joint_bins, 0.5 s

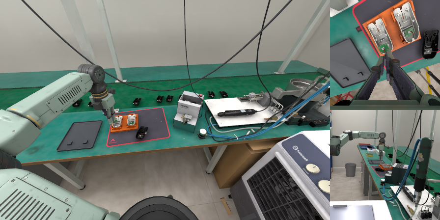R joints -72 104 86 94 76 93 0, 708 216 58, -1 0 -100, -39 -92 0, 4. Torso joints 560. Base. Camera 240 -10 507, 75 -9 -66, -12 -99 0

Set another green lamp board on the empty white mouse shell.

129 127 130 130 130 126 125 0 128 128 128 128
